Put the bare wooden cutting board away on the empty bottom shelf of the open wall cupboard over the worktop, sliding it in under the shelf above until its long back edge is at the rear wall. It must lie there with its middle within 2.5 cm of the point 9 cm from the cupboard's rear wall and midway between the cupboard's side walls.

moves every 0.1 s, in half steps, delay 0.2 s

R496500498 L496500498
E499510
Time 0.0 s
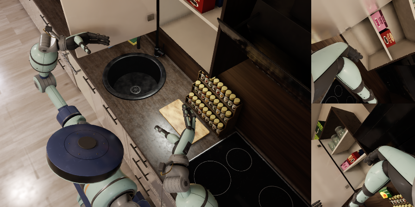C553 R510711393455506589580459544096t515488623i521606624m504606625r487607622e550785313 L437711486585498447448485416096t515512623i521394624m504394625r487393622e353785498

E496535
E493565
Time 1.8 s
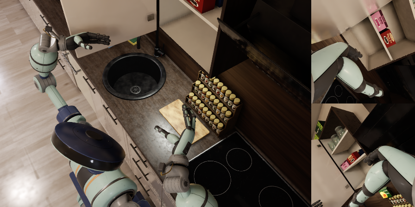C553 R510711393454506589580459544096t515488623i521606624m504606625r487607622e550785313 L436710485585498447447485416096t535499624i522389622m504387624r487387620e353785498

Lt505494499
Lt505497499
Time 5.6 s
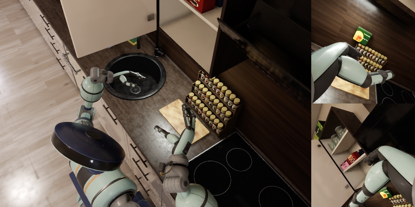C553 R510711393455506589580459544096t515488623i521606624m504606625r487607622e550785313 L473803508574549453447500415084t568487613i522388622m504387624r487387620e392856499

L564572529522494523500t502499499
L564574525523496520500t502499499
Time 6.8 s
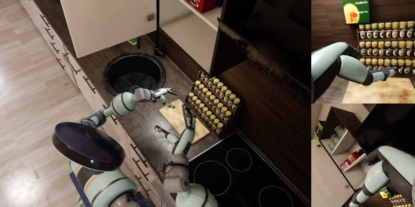C553 R510711393455506589580459544096t515488623i521606624m504606625r487607622e550785313 L519856521552584489448522418083t575486609i522388622m504387624r487387620e407863495

L563582500525508506500t501500498
L560586500526510508500t501499498
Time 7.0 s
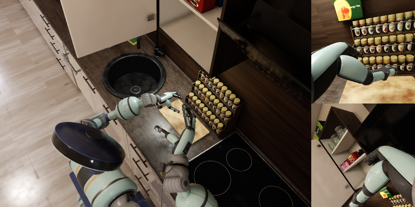C553 R510711393455506589580459544096t515488623i521606624m504606625r487607622e550785313 L528868521549587497444528422083t576486608i522388622m504387624r487387620e413866491

L556588498528512511500t502499499
L549582496528512511500t502499499
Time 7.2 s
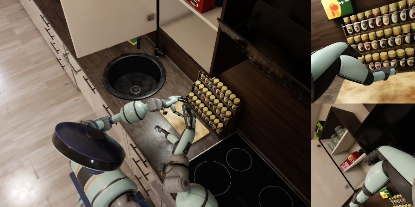C553 R510711393455506589580459544096t515488623i521606624m504606625r487607622e550785313 L534875521547588502441533426082t577485608i522388622m504387624r487387620e415867489

L540570493524512509500t502500499
L530554493520512507500t502500499
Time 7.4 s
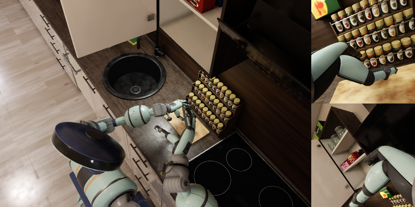C553 R510711393455506589580459544096t515488623i521606624m504606625r487607622e550785313 L541887521542590511435538434082t578485607i522388622m504387624r486387620e422869485

L518534494514508505500t502500499
L508520497507504502500t502500499
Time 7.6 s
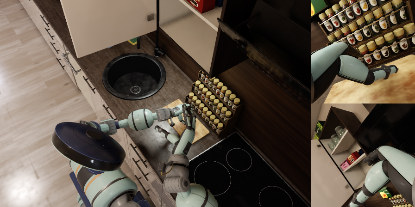C553 R510711393455506589580459544096t515488623i521606624m504606625r487607622e550785313 L544893521540590515432540439082t579484606i522388622m504387624r486387620e424870484

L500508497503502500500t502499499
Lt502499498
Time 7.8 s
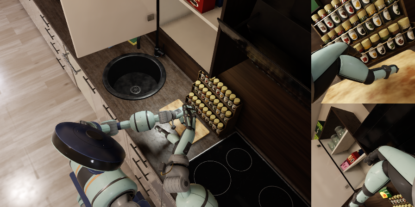C553 R510711393455506589580459544096t515488623i521606624m504606625r487607622e550785313 L546897520539590518429542443082t581484605i522388622m504387624r486387620e426870483

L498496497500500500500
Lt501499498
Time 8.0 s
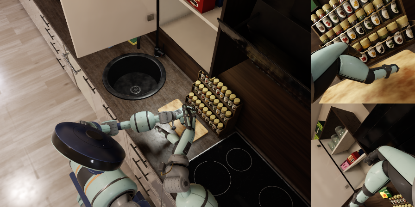C553 R510711393455506589580459544096t515488623i521606624m504606625r487607622e550785313 L546897520539590519429542444081t582484605i522388622m504387624r486387620e426870483

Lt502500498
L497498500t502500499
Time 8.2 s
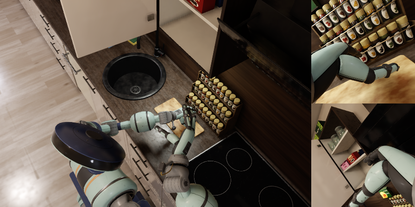C553 R510711393454506589580459544096t515488623i521606624m504606625r487607622e550785313 L546897520539590519429542444081t583483604i522388622m504387624r487387620e426870483

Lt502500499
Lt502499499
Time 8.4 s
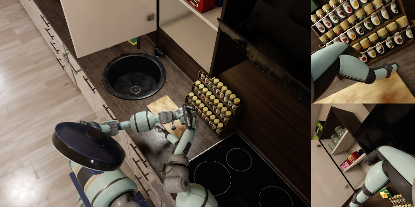C553 R510711393454506589580459544096t515488623i521606624m504606625r487607622e550785313 L546897520539590518429542444080t584483602i522388622m504387624r486387620e426870483

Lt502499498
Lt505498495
